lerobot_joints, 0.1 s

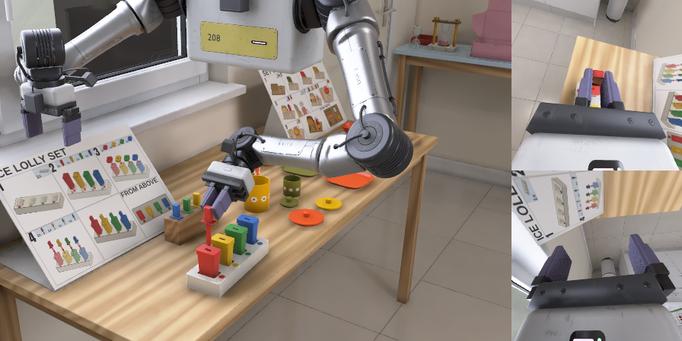R joints 52 32 -47 105 62 -115 54, 512 -188 336, 0 0 -100, 0 100 0, 94. L joints 51 34 -110 127 -21 -96 -75, 379 106 184, 87 -2 -50, -2 -100 0, 17. Torso joints 419. Base. Camera 1361 731 747, -82 -44 -38, -48 88 1
{"right_j1.pos": 52.4, "right_j2.pos": 32.4, "right_j3.pos": -46.9, "right_j4.pos": 105.0, "right_j5.pos": 62.4, "right_j6.pos": -115.2, "right_j7.pos": 54.2, "right_grip.pos": 100, "left_j1.pos": 50.5, "left_j2.pos": 34.2, "left_j3.pos": -110.5, "left_j4.pos": 126.5, "left_j5.pos": -21.1, "left_j6.pos": -95.7, "left_j7.pos": -74.8, "left_grip.pos": 18, "t1.pos": 418.5, "forward.pos": 0.0, "left.pos": 0.0, "turn_left.pos": 0.0}

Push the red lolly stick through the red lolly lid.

{"right_j1.pos": 52.5, "right_j2.pos": 32.4, "right_j3.pos": -46.9, "right_j4.pos": 105.0, "right_j5.pos": 62.4, "right_j6.pos": -115.2, "right_j7.pos": 54.2, "right_grip.pos": 100, "left_j1.pos": 49.6, "left_j2.pos": 33.6, "left_j3.pos": -110.9, "left_j4.pos": 124.3, "left_j5.pos": -21.7, "left_j6.pos": -94.6, "left_j7.pos": -74.3, "left_grip.pos": 0, "t1.pos": 418.5, "forward.pos": -0.1, "left.pos": 0.0, "turn_left.pos": 0.0}
